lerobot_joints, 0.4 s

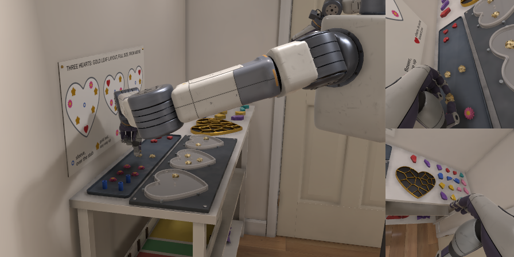R joints 9 118 -5 117 99 -48 30, 472 -409 295, 0 0 -100, 100 0 0, 96, tips 15 -12 123, 21 106 124, 4 106 125, -13 107 122, -28 104 102. L joints 63 50 -73 80 83 -47 -16, 640 257 31, 0 1 -100, -76 65 0, 6, tips 17 -31 106, 18 -61 107, 7 -43 71, -10 -40 63, -21 -39 57. Torso joints 682. Base. Camera -324 968 456, 68 -68 -27, -70 -71 0
{"right_j1.pos": 8.7, "right_j2.pos": 118.0, "right_j3.pos": -5.3, "right_j4.pos": 117.4, "right_j5.pos": 99.0, "right_j6.pos": -47.6, "right_j7.pos": 29.9, "right_grip.pos": 100, "right_thumb_x.pos": 14.9, "right_thumb_y.pos": -12.0, "right_thumb_z.pos": 123.1, "right_index_x.pos": 21.1, "right_index_y.pos": 105.6, "right_index_z.pos": 124.2, "right_middle_x.pos": 3.9, "right_middle_y.pos": 106.3, "right_middle_z.pos": 125.3, "right_ring_x.pos": -12.5, "right_ring_y.pos": 106.7, "right_ring_z.pos": 121.6, "right_little_x.pos": -28.1, "right_little_y.pos": 104.4, "right_little_z.pos": 102.2, "left_j1.pos": 63.2, "left_j2.pos": 49.5, "left_j3.pos": -73.0, "left_j4.pos": 80.0, "left_j5.pos": 83.0, "left_j6.pos": -47.3, "left_j7.pos": -15.8, "left_grip.pos": 7, "left_thumb_x.pos": 17.4, "left_thumb_y.pos": -30.6, "left_thumb_z.pos": 106.1, "left_index_x.pos": 18.0, "left_index_y.pos": -61.0, "left_index_z.pos": 107.4, "left_middle_x.pos": 6.7, "left_middle_y.pos": -43.2, "left_middle_z.pos": 70.6, "left_ring_x.pos": -9.6, "left_ring_y.pos": -40.4, "left_ring_z.pos": 62.5, "left_little_x.pos": -21.1, "left_little_y.pos": -39.1, "left_little_z.pos": 56.9, "t1.pos": 682.1, "forward.pos": 0.0, "left.pos": 0.0, "turn_left.pos": 0.0}

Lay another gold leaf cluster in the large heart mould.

{"right_j1.pos": 8.6, "right_j2.pos": 118.0, "right_j3.pos": -5.2, "right_j4.pos": 117.4, "right_j5.pos": 99.0, "right_j6.pos": -47.6, "right_j7.pos": 29.9, "right_grip.pos": 100, "right_thumb_x.pos": 14.9, "right_thumb_y.pos": -12.0, "right_thumb_z.pos": 123.1, "right_index_x.pos": 21.1, "right_index_y.pos": 105.6, "right_index_z.pos": 124.3, "right_middle_x.pos": 3.9, "right_middle_y.pos": 106.3, "right_middle_z.pos": 125.3, "right_ring_x.pos": -12.6, "right_ring_y.pos": 106.7, "right_ring_z.pos": 121.6, "right_little_x.pos": -28.1, "right_little_y.pos": 104.3, "right_little_z.pos": 102.2, "left_j1.pos": 58.8, "left_j2.pos": 61.3, "left_j3.pos": -72.1, "left_j4.pos": 92.8, "left_j5.pos": 96.6, "left_j6.pos": -49.3, "left_j7.pos": -37.1, "left_grip.pos": 5, "left_thumb_x.pos": 17.3, "left_thumb_y.pos": -31.4, "left_thumb_z.pos": 105.4, "left_index_x.pos": 17.9, "left_index_y.pos": -59.9, "left_index_z.pos": 107.2, "left_middle_x.pos": 6.6, "left_middle_y.pos": -43.1, "left_middle_z.pos": 71.2, "left_ring_x.pos": -9.6, "left_ring_y.pos": -40.5, "left_ring_z.pos": 62.3, "left_little_x.pos": -20.5, "left_little_y.pos": -39.1, "left_little_z.pos": 57.5, "t1.pos": 681.9, "forward.pos": -0.1, "left.pos": -0.1, "turn_left.pos": 0.0}
